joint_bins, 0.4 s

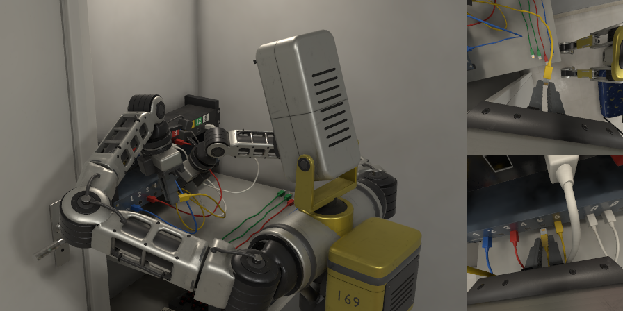R joints 88 44 -83 92 61 -66 45, 618 -196 91, 64 8 -77, 13 -99 0, 13. L joints 108 28 -75 95 117 -100 -34, 390 51 226, -7 -22 -97, -95 31 0, 10. Torso joints 325. Base. Camera -525 983 832, 58 -73 -37, -78 -63 0

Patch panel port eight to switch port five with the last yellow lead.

127 121 129 115 127 132 125 0 128 128 128 128 128 128 128 1 128 128 128 128
